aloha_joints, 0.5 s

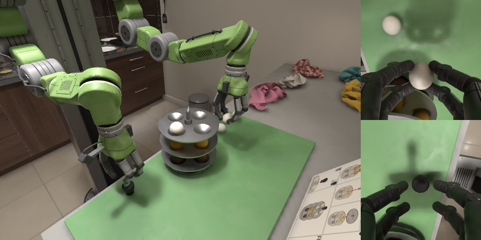R joints -6 -20 69 53 47 -129 -138, 480 -158 94, 0 0 -100, -98 -18 0, 35, tips 19 -25 147, 18 26 147, -18 25 147, -18 -25 147. L joints 4 10 53 44 56 -136 -135, 581 208 145, 1 -8 -100, 100 -7 1, 19, tips 18 18 146, 18 -17 146, -18 -16 146, -18 17 146. Torso joints 826. Base. Camera 852 -306 503, -59 60 -55, 73 68 -3
[0.062, 0.174, 0.921, 0.775, 0.978, -2.373, -2.353, 0.15, 0.018, 0.018, 0.146, 0.018, -0.017, 0.146, -0.018, -0.016, 0.146, -0.018, 0.017, 0.146, -0.099, -0.345, 1.211, 0.932, 0.813, -2.258, -2.412, 0.28, 0.019, -0.025, 0.147, 0.018, 0.026, 0.147, -0.018, 0.025, 0.147, -0.018, -0.025, 0.147, 0.826, 0.000, 0.000, 0.000]

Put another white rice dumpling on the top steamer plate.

[-0.042, -0.090, 1.430, 0.653, 1.125, -2.579, -1.743, 0.04, 0.018, 0.015, 0.145, 0.018, -0.014, 0.145, -0.018, -0.012, 0.144, -0.018, 0.013, 0.144, -0.099, -0.345, 1.211, 0.933, 0.813, -2.257, -2.412, 0.28, 0.019, -0.025, 0.147, 0.018, 0.026, 0.147, -0.018, 0.025, 0.147, -0.018, -0.026, 0.147, 0.826, 0.000, 0.000, 0.000]
